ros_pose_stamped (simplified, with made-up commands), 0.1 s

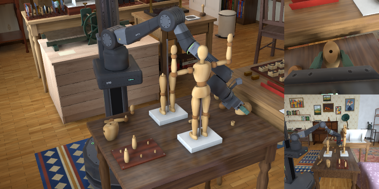R 626 517 795, -4 71 -70, 100 6 0, 51. Base. Camera 1894 -256 1638, -87 19 -46, 24 97 -5
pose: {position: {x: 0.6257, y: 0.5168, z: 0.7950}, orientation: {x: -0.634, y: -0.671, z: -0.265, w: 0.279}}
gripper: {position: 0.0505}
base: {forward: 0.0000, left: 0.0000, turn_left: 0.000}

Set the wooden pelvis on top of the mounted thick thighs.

pose: {position: {x: 0.6156, y: 0.4954, z: 0.8406}, orientation: {x: -0.631, y: -0.674, z: -0.263, w: 0.281}}
gripper: {position: 0.0462}
base: {forward: 0.0000, left: -0.0002, turn_left: 0.000}
